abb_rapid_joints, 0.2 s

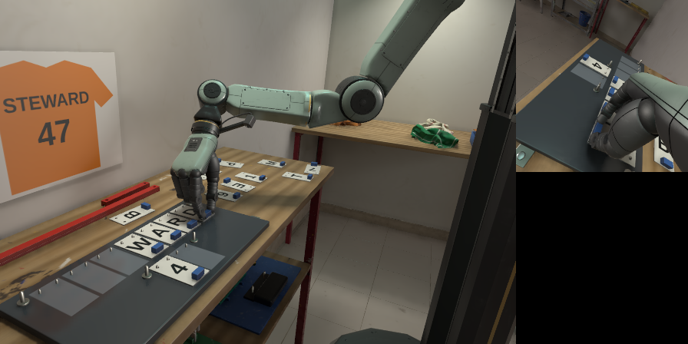R joints -9 22 72 37 -86 -62, 575 219 38, -18 4 -98, 26 97 -1, 7, tips 20 38 149, 21 75 150, 8 53 77, -14 49 72. Torso joints 787. Base. Camera 349 906 381, 15 -93 -33, -98 -18 6
MoveAbsJ [-9.3,21.8,71.5,37.2,-86.0,-62.4], vmax, fine, tool0;
g_MoveTo 7.1;
Set_thumb [20.1,38.2,148.6];
Set_index [21.3,75.5,150.2];
Set_middle [7.9,53.4,77.4];
Set_ring [-14.2,49.0,71.7];
Set_torso [787.1];
Set_base [0.0,0.0,0.0];

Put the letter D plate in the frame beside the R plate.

g_MoveTo 0.0;
Set_thumb [19.5,39.7,148.1];
Set_index [21.3,73.5,149.7];
Set_middle [7.9,53.5,77.1];
Set_ring [-14.2,48.9,71.8];
